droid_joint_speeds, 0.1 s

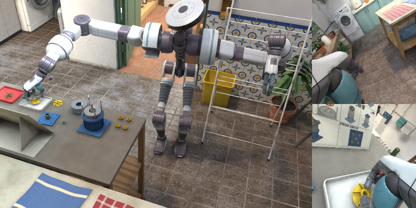R joints 96 100 -70 95 61 -60 63, 574 -843 29, 0 0 -100, 55 -83 0, 6, tips 24 39 133, 26 78 135, 9 54 81. L joints -8 68 88 132 92 -97 21, 416 527 258, 0 0 -100, -100 0 0, 119, tips 21 14 152, 30 -130 154, 6 -130 154. Torso joints 298. Base. Camera 1956 128 1253, -77 -11 -63, -17 98 4

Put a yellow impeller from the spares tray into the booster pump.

[-0.23, 0.08, 0.53, 0.07, 0.19, -0.18, -0.30, 1.00, 0.009, 0.006, -0.010, 0.000, 0.000, 0.000, 0.000, 0.000, 0.000, 0.02, 0.02, 0.04, -0.02, 0.03, -0.03, 0.01, 0.00, 0.000, 0.000, 0.000, 0.000, 0.000, 0.000, 0.000, 0.000, 0.000, -0.019, 0.000, 0.000, 0.00]
